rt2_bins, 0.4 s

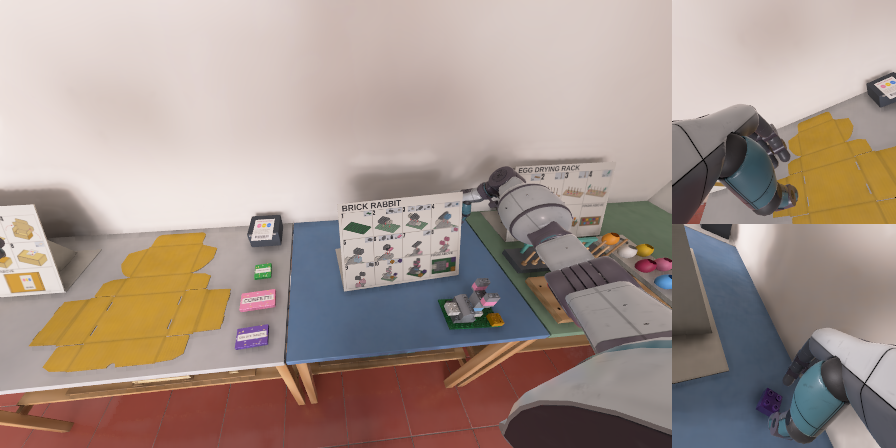R 704 -718 51, 0 0 -100, 85 52 0, 27, tips 21 25 153, 22 91 155, 8 54 93. L 589 478 393, 1 0 -100, -100 0 -1, 36, tips 21 -30 154, 30 -86 154, 5 -87 154. Base. Camera 170 -26 711, 69 -23 -69, -32 -95 0

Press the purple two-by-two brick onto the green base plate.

0 126 131 124 129 128 128 196 128 128 128 128 128 128 128 128 128 128 128 128 128 128 128 179 128 128 128 128 128 128 128 128 128 128 128 128
